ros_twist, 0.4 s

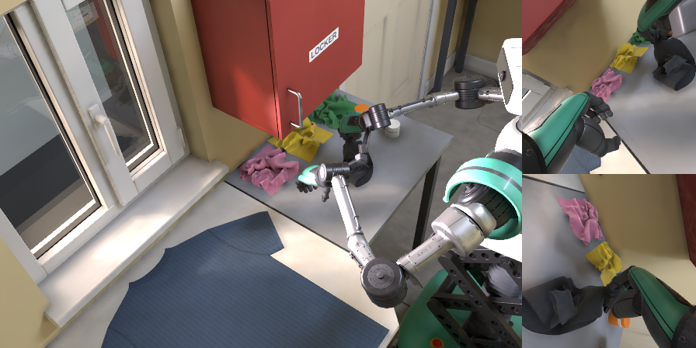R 568 -29 880, 9 -39 -91, 98 22 0, 0, tips 14 49 121, 21 59 126, 3 58 125, -13 51 122, -28 53 109. L 509 242 904, 0 0 -100, -94 34 0, 40, tips 15 -20 124, 21 -74 125, 4 -75 125, -13 -75 122, -28 -77 109. Base. Camera -141 1103 2169, 49 -47 -73, -76 -64 -9

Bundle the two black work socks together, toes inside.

right_twist: {linear: {x: -0.001, y: 0.017, z: 0.003}, angular: {x: -0.04, y: -0.01, z: -0.02}}
right_gripper: {position: 0.000}
right_thumb: {thumb_x: 0.000, thumb_y: 0.000, thumb_z: 0.000}
right_index: {index_x: 0.000, index_y: 0.000, index_z: 0.000}
right_middle: {middle_x: 0.000, middle_y: 0.000, middle_z: 0.000}
right_ring: {ring_x: 0.000, ring_y: 0.000, ring_z: 0.000}
right_little: {little_x: 0.000, little_y: 0.000, little_z: 0.000}
left_twist: {linear: {x: 0.000, y: 0.000, z: 0.000}, angular: {x: 0.00, y: 0.00, z: 0.00}}
left_gripper: {position: 0.040}
left_thumb: {thumb_x: 0.000, thumb_y: 0.000, thumb_z: 0.000}
left_index: {index_x: 0.000, index_y: 0.000, index_z: 0.000}
left_middle: {middle_x: 0.000, middle_y: 0.000, middle_z: 0.000}
left_ring: {ring_x: 0.000, ring_y: 0.000, ring_z: 0.000}
left_little: {little_x: 0.000, little_y: 0.000, little_z: 0.000}
cmd_vel: {linear: {x: 0.000, y: 0.000}, angular: {z: 0.000}}
